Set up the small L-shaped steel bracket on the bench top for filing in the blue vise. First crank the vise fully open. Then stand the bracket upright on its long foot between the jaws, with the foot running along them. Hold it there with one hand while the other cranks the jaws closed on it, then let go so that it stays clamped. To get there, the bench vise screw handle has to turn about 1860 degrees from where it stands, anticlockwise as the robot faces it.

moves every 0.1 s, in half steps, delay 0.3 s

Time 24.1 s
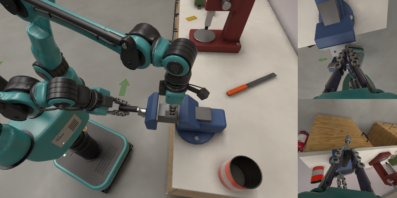C557 R469635323546585527511465593021e346535297 L514627318500600500486500401005e418544360

R503634535
R506624565
R509602594
R512578616
R514538631
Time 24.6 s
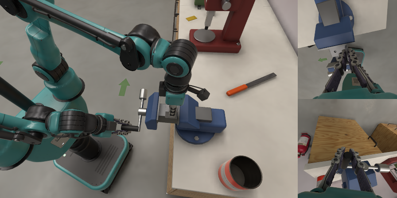C557 R468660316547584526512465593020e367538297 L514627317500600501487501401005e418544360

R516496635
R514446622
R512402600
R505370561
R501354523
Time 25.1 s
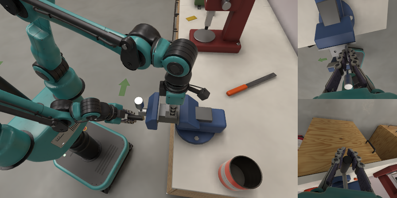C557 R471674337546585525513466593019e383545307 L515627317500600500487500401005e418544360

R496352483
R492358452
R489372420
R486390396
R483422375
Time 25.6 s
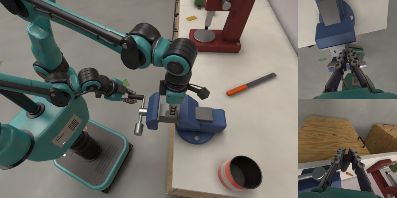C557 R473652351545586525512466593019e367539306 L514627318500600500487500401005e418544360

R481456365
R483504366
R483550375 L496494502
R488592400
R491620433
